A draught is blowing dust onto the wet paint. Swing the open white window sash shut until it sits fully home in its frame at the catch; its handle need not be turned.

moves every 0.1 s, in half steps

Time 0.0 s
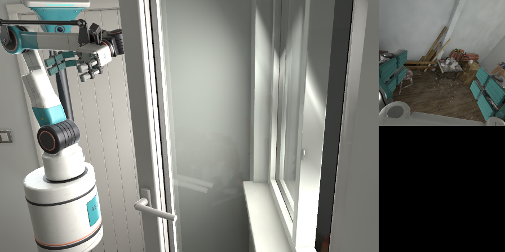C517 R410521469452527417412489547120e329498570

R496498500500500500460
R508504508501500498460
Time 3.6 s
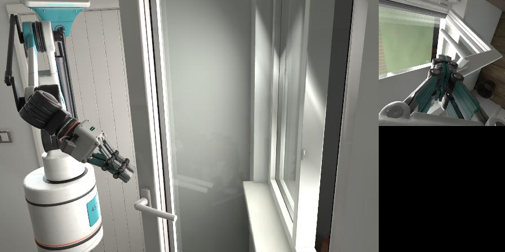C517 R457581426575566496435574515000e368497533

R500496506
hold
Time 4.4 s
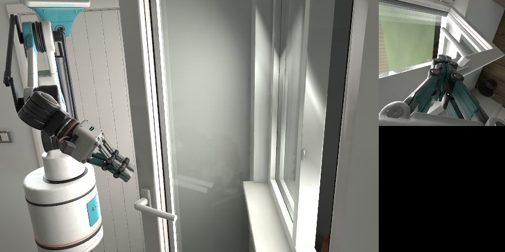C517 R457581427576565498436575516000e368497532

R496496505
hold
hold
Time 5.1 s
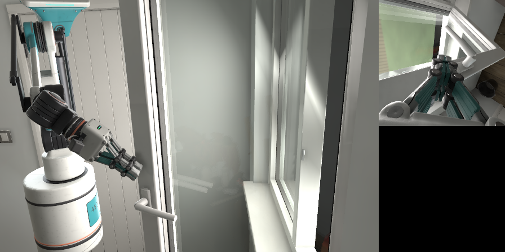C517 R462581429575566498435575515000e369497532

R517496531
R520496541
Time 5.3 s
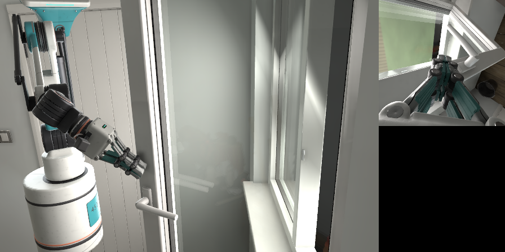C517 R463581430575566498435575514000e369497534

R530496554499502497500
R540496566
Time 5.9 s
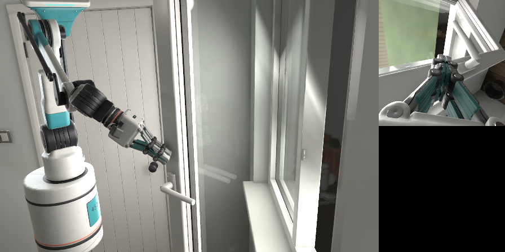C517 R480581453576565494437576515000e367494545

R571496575499500497500
R572498571499500497500
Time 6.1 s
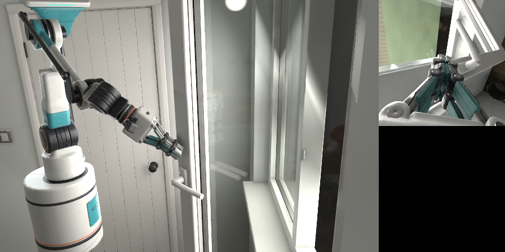C517 R489581461576564493437576515000e367494547

R576498568499500497500
R579496565499500497500
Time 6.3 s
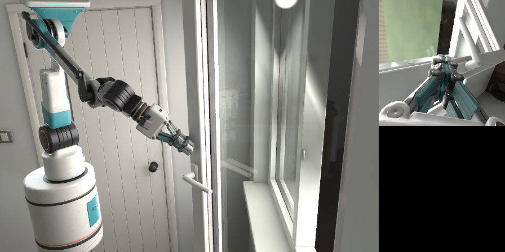C517 R497581468577564492438577515000e369494547

R582496562499502497500
R584498559499502497500
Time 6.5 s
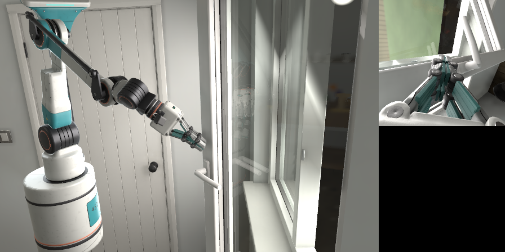C517 R505581473577563492438577515000e371495547

R584498552499500497500
R589496548500500496500
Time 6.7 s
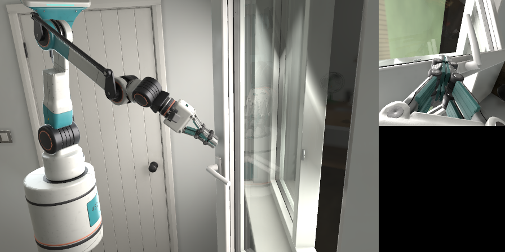C517 R517581480577563490439578515000e376496546

R590496544500500496500
R591496542499500497500
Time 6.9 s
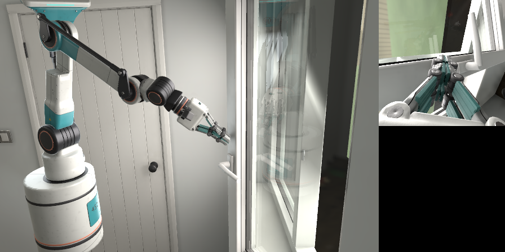C517 R525581484578562490440578515000e381497544

R591496538499500497500
R592496534499500497500
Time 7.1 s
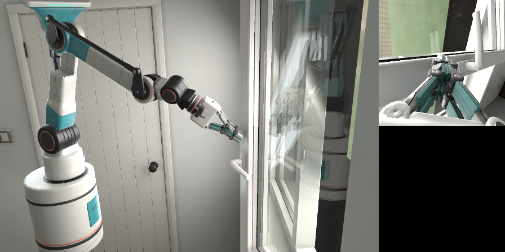C517 R538581489578561489440579514000e388499543

R588498528499500497500
R583498524
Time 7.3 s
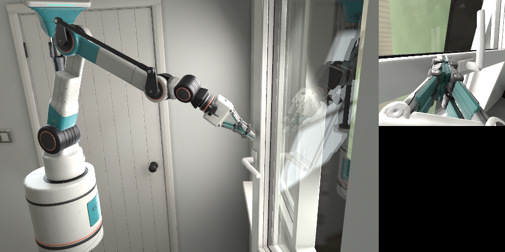C517 R549582492579561489441579514000e395501542

R577496517499500497500
R570496514499502497500
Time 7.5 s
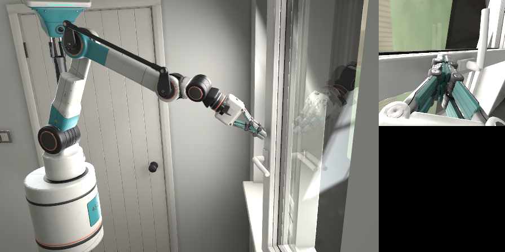C517 R556582494579561489441579514000e401504541

R561496510
R553496507499500497500
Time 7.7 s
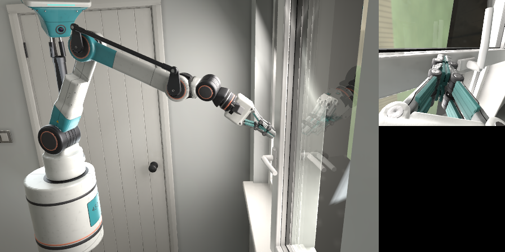C517 R565582495579560488441580514000e407507540

R545496506
R539496505499500497500
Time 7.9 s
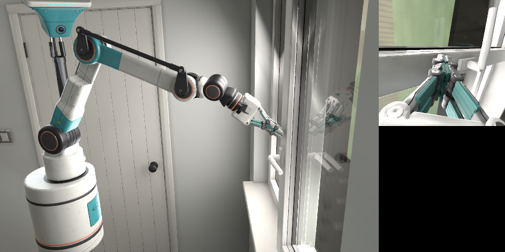C517 R571582496579560488442580514000e411510540

R529496503
R523496503
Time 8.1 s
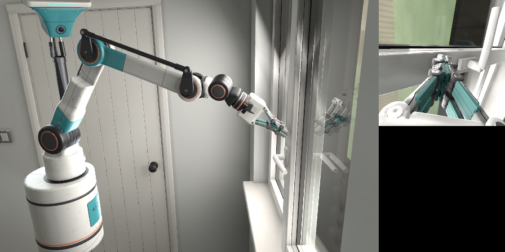C517 R575582496580559488442580514000e413511539

R516496502
R513496501
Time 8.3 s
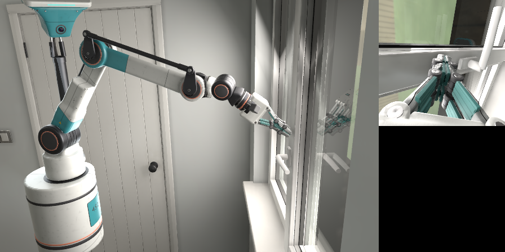C517 R577582496580559488442581514000e415513539

R511496500
R511496500
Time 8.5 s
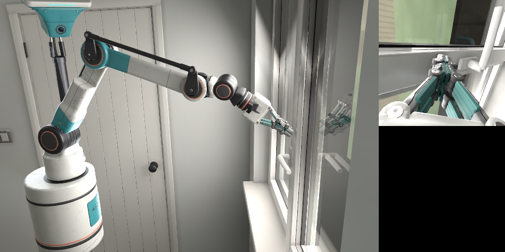C517 R579581496580559488442581514000e416513539

R510498502
R512498503
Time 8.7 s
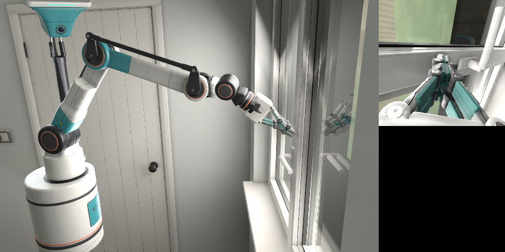C517 R580582496580559488442581514000e417514539

R513496501
R510496502
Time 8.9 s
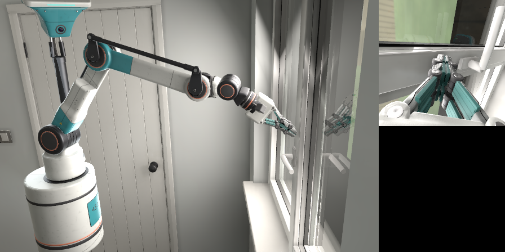C517 R582582496580559488442580514000e419515539

R508496501
hold
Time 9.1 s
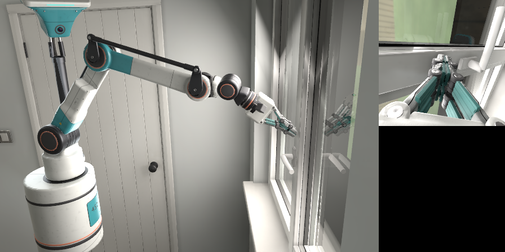C517 R582582496579560488442580513000e419516538

hold
R483488504
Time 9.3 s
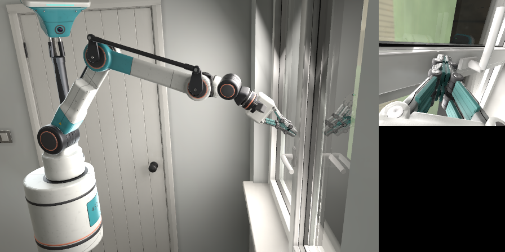C517 R582582496579560488442580513000e419516538

R454476507502502496540
R420466510501502498540
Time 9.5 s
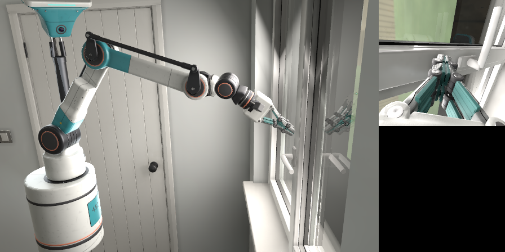C517 R578580497580559488442581514000e415512539

R400458512499500497540
R398458512500500500540
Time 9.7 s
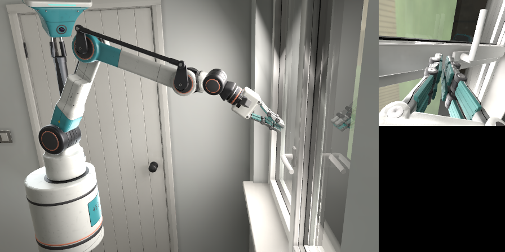C517 R570577498580559488443581514007e405506542

R409462510500500500540
R432472507500500500540
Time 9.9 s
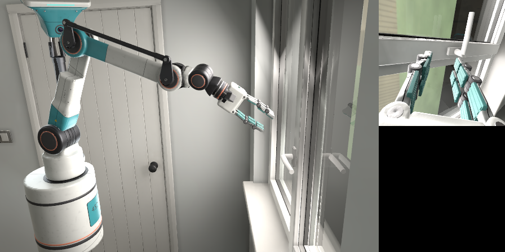C517 R557571499580558488443581514053e396501544

R452482506500500500540
R475490503500500500540
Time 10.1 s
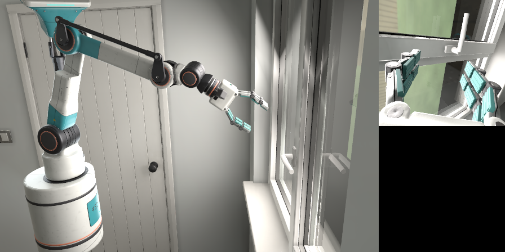C517 R551569500580558488443581514092e391499546

R491494501500500500528
hold
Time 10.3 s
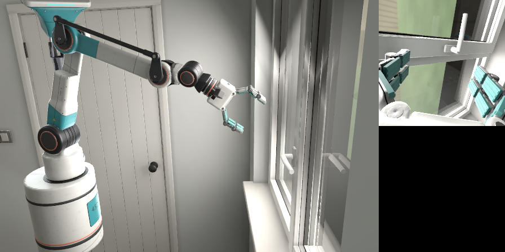C517 R551569500580558488443581514119e390499546

hold
hold
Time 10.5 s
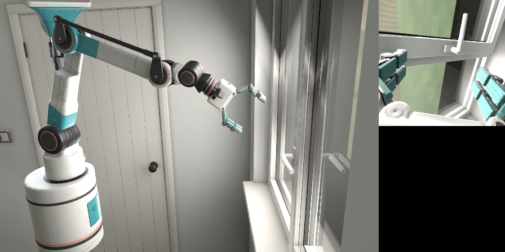C517 R551569500580558488443581514120e390499546

hold
R496496500
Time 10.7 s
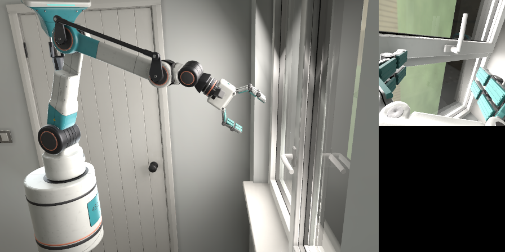C517 R551569500580558488443581514120e390499546

hold
R496496498
hold
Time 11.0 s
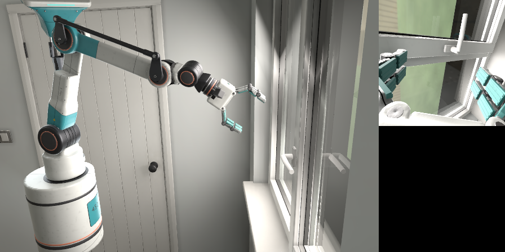C517 R550569500580558488443581514120e390499546

hold
hold
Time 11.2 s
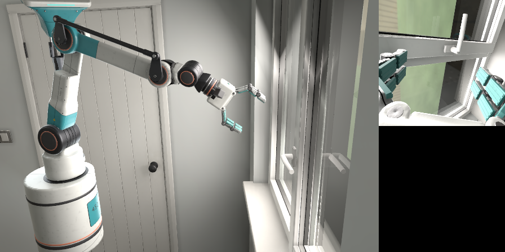C517 R550569500580558488443581514120e390499546

hold
hold
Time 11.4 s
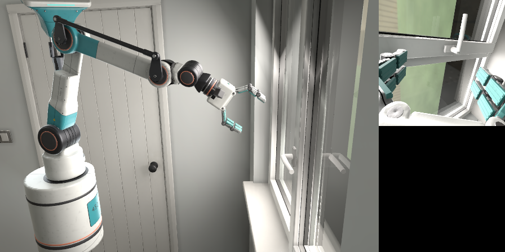C517 R550569500580558488443581514120e390499546

hold
hold
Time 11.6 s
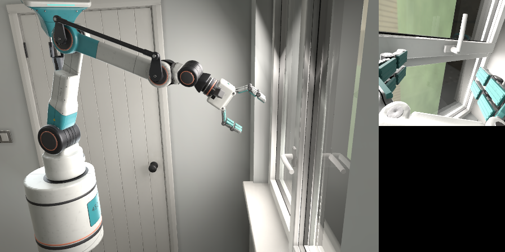C517 R550569500580558488443581514120e390499546

hold
hold
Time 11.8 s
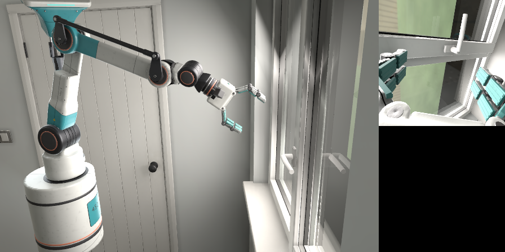C517 R550569500580558488443581514120e390499546

done
